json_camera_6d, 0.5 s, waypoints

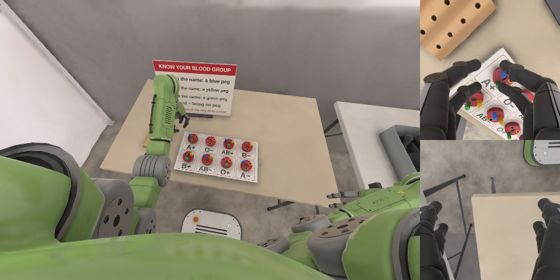R 558 255 611, 0 50 87, -99 -14 8, 126, tips 18 -74 147, 18 74 147, -18 74 147, -18 -74 147. L -158 -72 785, 1 50 86, 79 -54 30, 24, tips 18 20 147, 18 -20 147, -18 -20 146, -18 20 147. Base. Camera 766, 0 -50 -87
{"right": {"position": [0.558, 0.255, 0.611], "rotation": [-0.165, 0.854, -0.494, -0.986, -0.144, 0.079], "gripper": 0.126, "thumb": [0.018, -0.074, 0.147], "index": [0.018, 0.074, 0.147], "middle": [-0.018, 0.074, 0.147], "ring": [-0.018, -0.074, 0.147]}, "left": {"position": [-0.158, -0.072, 0.785], "rotation": [-0.617, -0.678, 0.400, 0.787, -0.537, 0.305], "gripper": 0.024, "thumb": [0.018, 0.020, 0.147], "index": [0.018, -0.020, 0.147], "middle": [-0.018, -0.020, 0.146], "ring": [-0.018, 0.020, 0.147]}, "base": [0.000, 0.000, 0.000]}

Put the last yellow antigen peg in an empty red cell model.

{"right": {"position": [0.558, 0.255, 0.611], "rotation": [-0.165, 0.854, -0.494, -0.986, -0.144, 0.080], "gripper": 0.126, "thumb": [0.018, -0.074, 0.147], "index": [0.018, 0.074, 0.147], "middle": [-0.018, 0.074, 0.147], "ring": [-0.018, -0.074, 0.147]}, "left": {"position": [-0.212, -0.080, 0.787], "rotation": [-0.617, -0.681, 0.394, 0.787, -0.534, 0.311], "gripper": 0.025, "thumb": [0.018, 0.020, 0.147], "index": [0.018, -0.020, 0.147], "middle": [-0.018, -0.020, 0.146], "ring": [-0.018, 0.020, 0.147]}, "base": [0.000, 0.000, 0.000]}
